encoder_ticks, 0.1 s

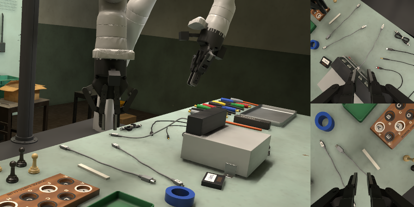R joints 35 12 9 114 6 50 98, 401 -191 126, 12 -7 -99, -78 -63 -5, 21. L joints 13 26 0 78 -20 82 134, 487 126 220, -16 -31 -94, -62 77 -15, 21. Camera 853 -903 340, -42 89 -19, 89 44 11
2450,2186,2152,3344,2120,2615,3167,21,2193,2341,2050,2936,1820,2983,3568,21

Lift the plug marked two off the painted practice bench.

2553,2189,2128,3361,2178,2603,3088,21,2121,2355,2050,2937,1720,3022,3556,21
